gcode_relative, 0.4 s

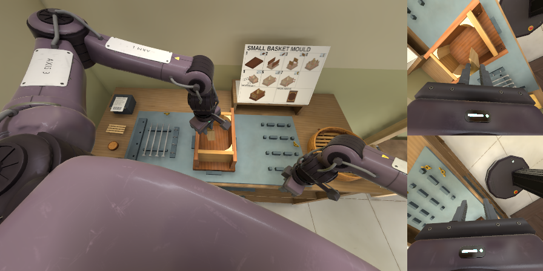R 363 -208 204, -1 -1 -100, -97 26 0, 38. L 424 150 285, 15 -4 -99, -92 35 -16, 21. Base. Head 25 60. Camera 117 26 821, 44 21 -87, 42 -91 0

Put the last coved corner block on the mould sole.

T1 G91 G1 X-0.3 Y0.7 Z0.2
T2 G91 G1 X-25.9 Y10.3 Z-74.3 A2.1 B7.8 C-1.9 S0.0
